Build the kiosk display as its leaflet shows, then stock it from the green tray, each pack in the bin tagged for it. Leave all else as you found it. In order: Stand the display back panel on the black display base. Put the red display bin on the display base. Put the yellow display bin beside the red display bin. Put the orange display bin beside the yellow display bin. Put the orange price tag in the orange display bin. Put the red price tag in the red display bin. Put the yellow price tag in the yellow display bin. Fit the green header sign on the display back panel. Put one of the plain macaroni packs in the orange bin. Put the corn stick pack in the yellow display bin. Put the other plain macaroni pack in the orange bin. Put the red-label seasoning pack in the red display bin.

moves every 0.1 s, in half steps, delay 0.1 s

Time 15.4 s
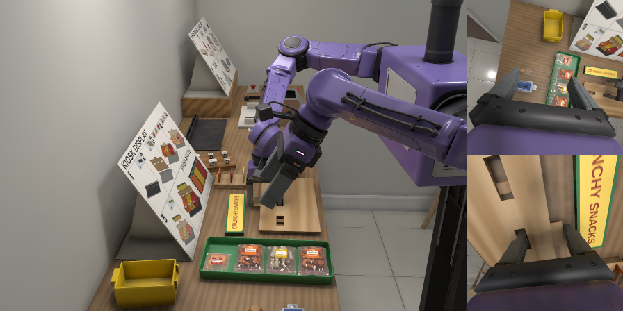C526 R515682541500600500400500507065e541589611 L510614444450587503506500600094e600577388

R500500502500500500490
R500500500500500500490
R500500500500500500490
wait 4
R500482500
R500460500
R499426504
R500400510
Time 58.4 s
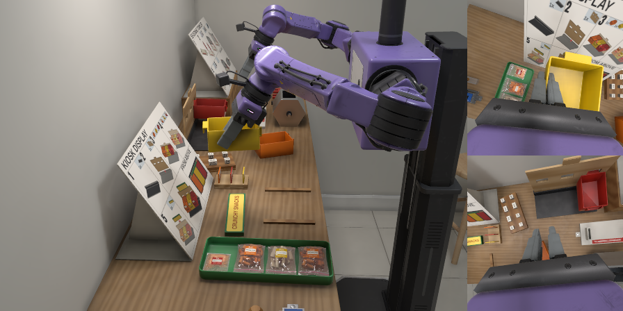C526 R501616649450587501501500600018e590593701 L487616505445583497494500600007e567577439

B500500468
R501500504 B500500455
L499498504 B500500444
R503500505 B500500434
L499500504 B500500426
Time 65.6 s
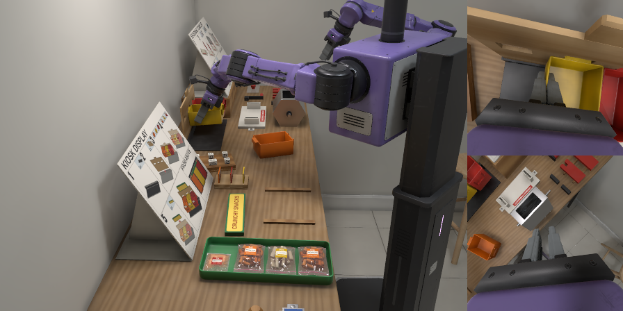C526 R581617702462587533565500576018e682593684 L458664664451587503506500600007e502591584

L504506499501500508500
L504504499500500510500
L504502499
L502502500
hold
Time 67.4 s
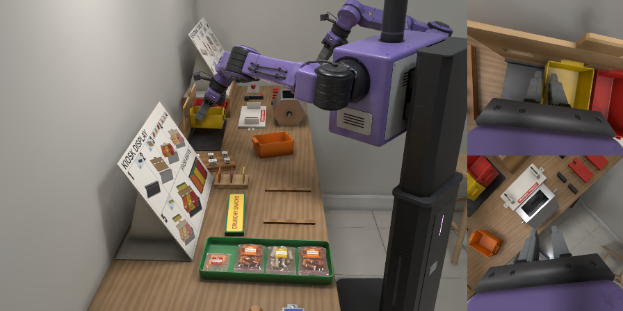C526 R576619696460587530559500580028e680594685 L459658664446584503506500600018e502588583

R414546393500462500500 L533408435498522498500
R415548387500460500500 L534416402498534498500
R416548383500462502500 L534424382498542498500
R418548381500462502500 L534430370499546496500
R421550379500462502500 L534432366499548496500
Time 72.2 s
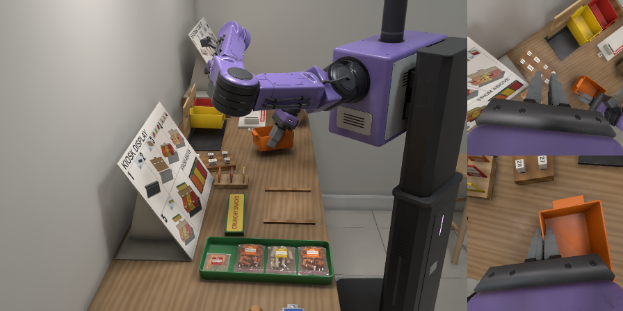C526 R523669621451586488475500597007e615624680 L478617600468587539577500564018e497581496

R500396500
R500414500e485462508
R500442498
hold
hold
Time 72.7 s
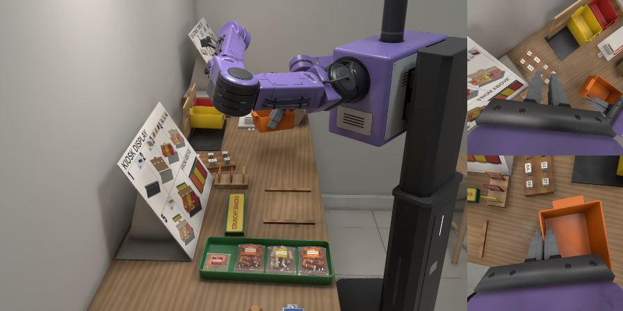C526 R523652621451587488475500597007e612616683 L478617600468587539577500564018e497581496

hold
hold
hold
B499500503
B495500513
L500498498 B490500529
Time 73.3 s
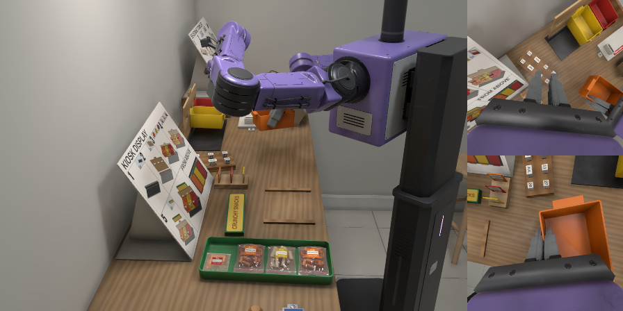C526 R523652620451587487475500597007e612615683 L478617600468587538577500564018e497581496

L501498494 B484499545
R501496494 B479499558
L501498492 B475499568
R501498496 B473498574
L502498498 B472498579
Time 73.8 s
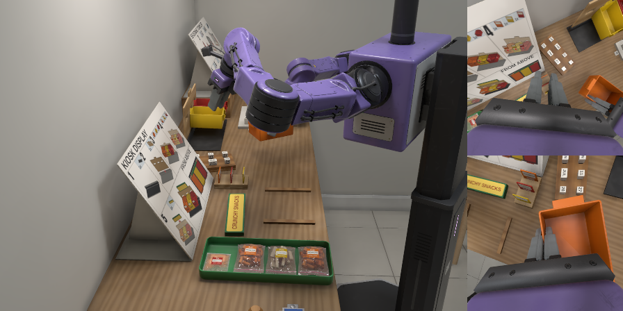C526 R522652597455587479458500591007e600615676 L481617568462587532564500577018e515581473

B472498579
B473498575
B476498569
B479499558
B483499545
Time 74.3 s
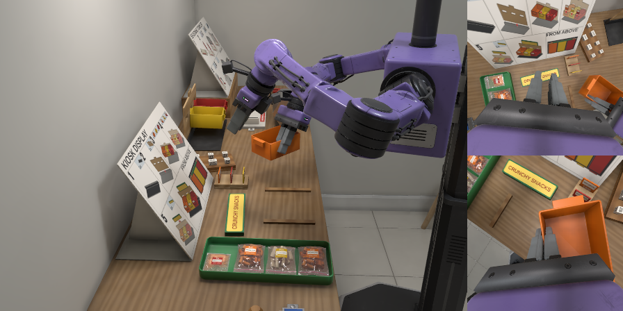C526 R528651564461587468436500577007e582615660 L496616526455587521542500591018e554581442

R499500506 B488499531
L497500506 B495500516
B499500512
L495502505 B500500524
B500500544
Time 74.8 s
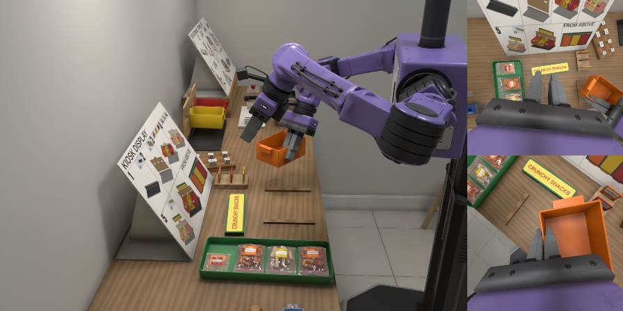C526 R531651554464586465430500571007e576615653 L502616514453587517534500594018e570581433

B500500556
L505498493 B500500555
B500500543
B500500523
L499500506
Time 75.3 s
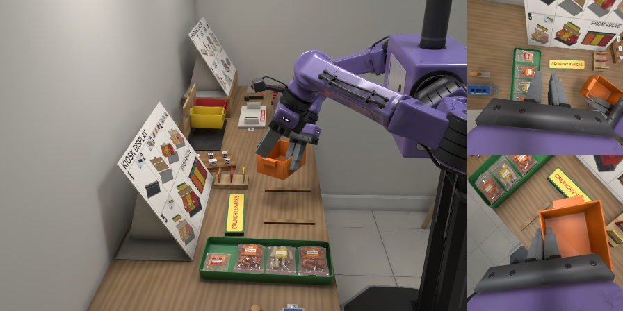C526 R532651536471587460419500559007e561615642 L511616491451587510518499598018e591581424

L497500506
hold
hold
R500500500 L500500500
hold
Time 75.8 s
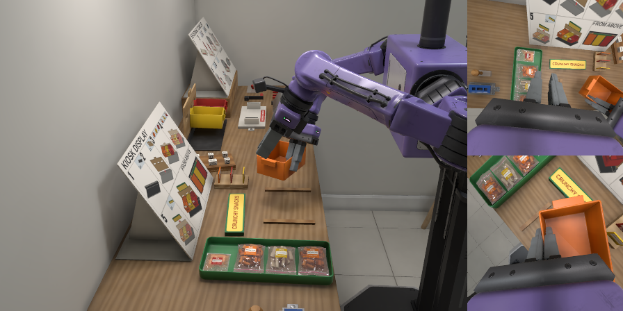C526 R532652537471587459419500558007e560615641 L511616492451587509518500598018e592581424

hold
R489494520500506500500
R473486542500512500500
R451478573500522500500
R435472597500530500500 L500500500
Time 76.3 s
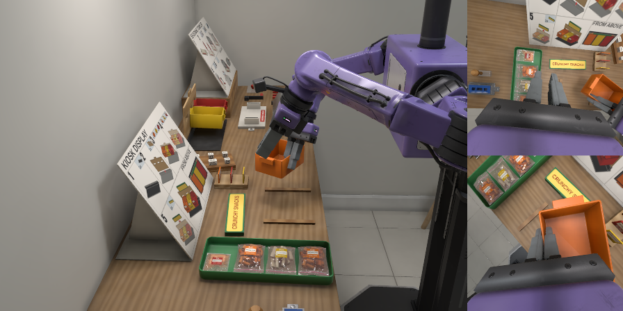C526 R530651540469587460421500561007e560615643 L511616492451587509518500598018e592581424

R425470613500534500500
R419474621500538500500
R417478624502538500500
R417486624502538500500e537490557
R416492626502538500500
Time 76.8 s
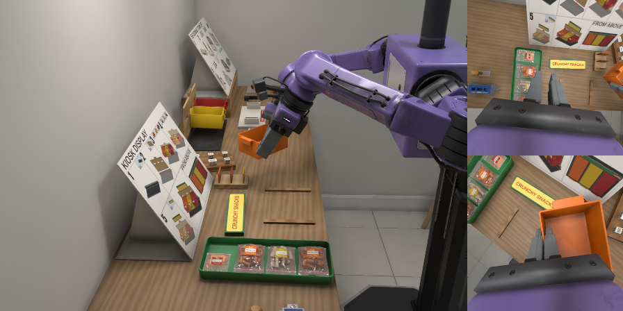C526 R516646561462587468436500577007e566611655 L511617492451587509518500598018e592581424

R416498628500540500500
R416500628500540502500
R418502628500540502500
R418502626502538502500
R418504628502538500500
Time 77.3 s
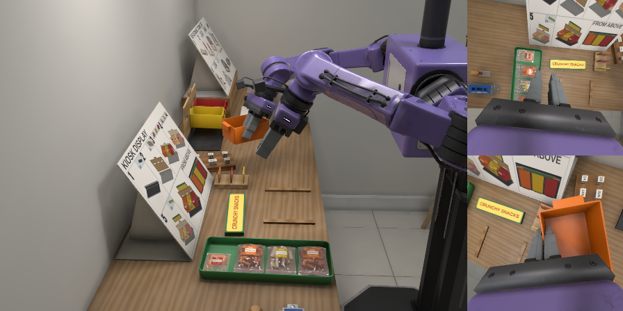C526 R500646584454586478458500591007e572609664 L511617492451587509518500598018e592581424

R418508628502538500500e515498517
R418512628500540500500
R420518627500538500500
R421524625500538500500
R423532623502538500500
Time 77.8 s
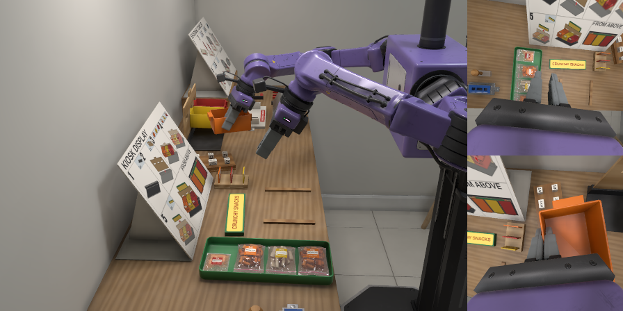C526 R484648608451587490481500598007e575609667 L511617492451587509518500598018e592581424

R423538621502538502500
R427548612502534502500
R433558596500526502500
R446560572500518500500
R460556548
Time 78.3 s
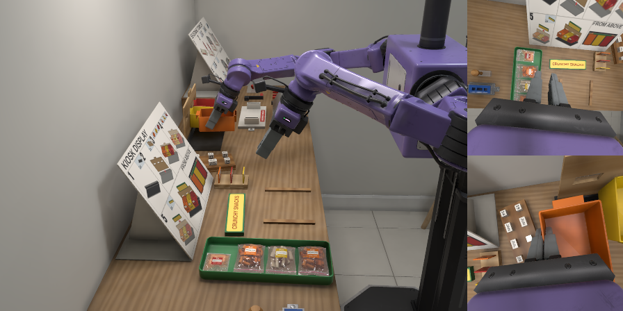C526 R470656630450587501503500600007e574610665 L511616492451587509518500598018e592581424

R476538524e491518482
Re496514489
hold
hold
hold
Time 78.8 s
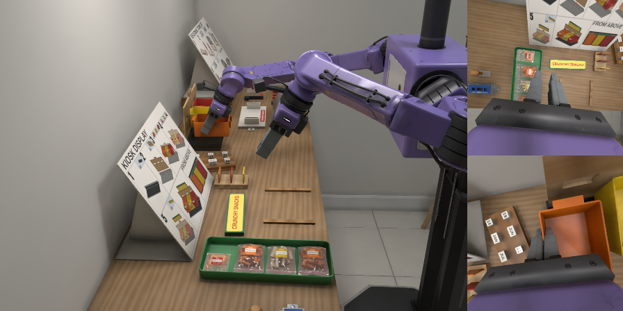C526 R466662634450587503506500600007e572613662 L511616492451587509518500598018e592581424

hold
R499500516
R495500532502500500500
R490500539
R485500532
R481500519
R478498509
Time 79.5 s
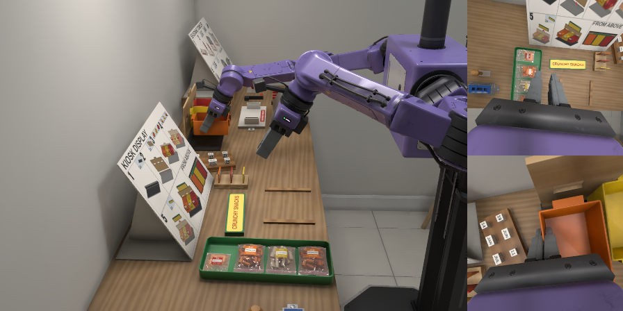C526 R465662639450586503506500600007e572613662 L511616492451587509518500598018e592581424

hold
R490498500
R492498501
R489498502
R486498502
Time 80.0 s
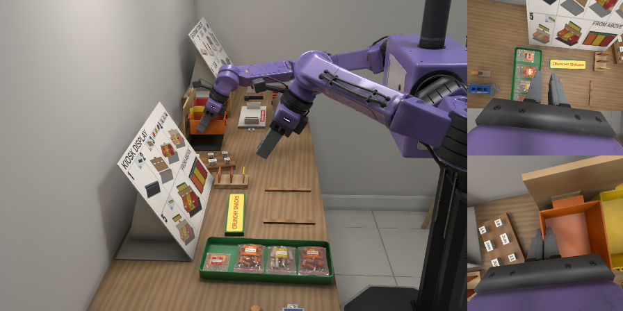C526 R462662640450586504506499600007e570612660 L511617492451587509518500598018e592581424

R484498501
hold
hold
hold
hold
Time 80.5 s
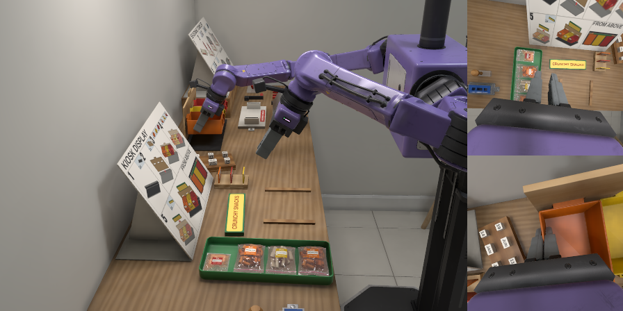C526 R459662640450586503506500600007e568612658 L511617492451587509518500598018e592581424

R490496500499500494500
R484494501498500488500
R482494501498500486500
hold
R496502499
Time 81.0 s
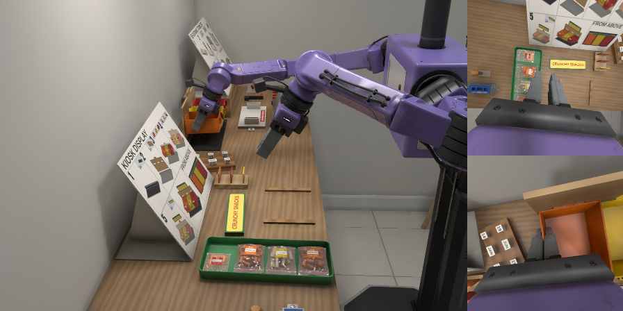C526 R457661640455589503506500600007e565610654 L511617492451587509518500598018e592581424

R500510500
R500516500
R500518500
R502514500499500504500
R504510499501500506500
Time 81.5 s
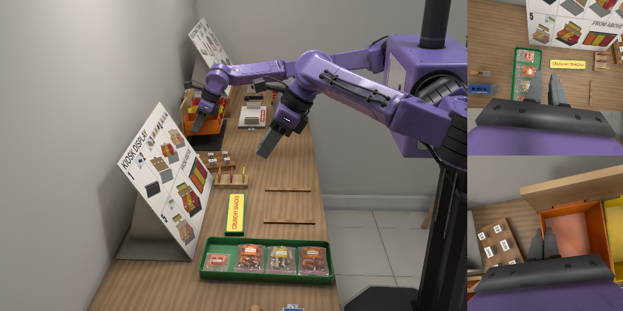C526 R457663640456590503506500600007e564610653 L511616492451587509518500598018e592581424

R504508501500500510500
R504506501500500510500
R504504501501500508500
hold
hold
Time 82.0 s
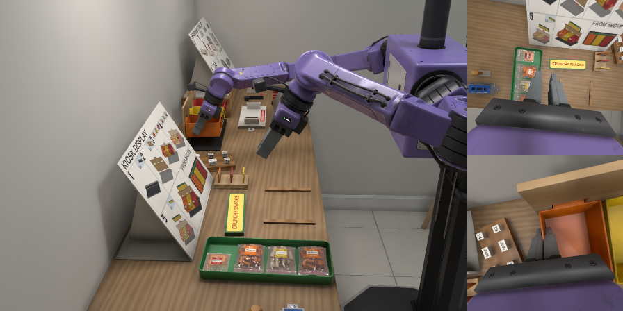C526 R458665640451587503506500600007e567612655 L511616492451587509518500598018e592581424

R500500498
hold
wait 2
R500500500500500500511
hold
hold
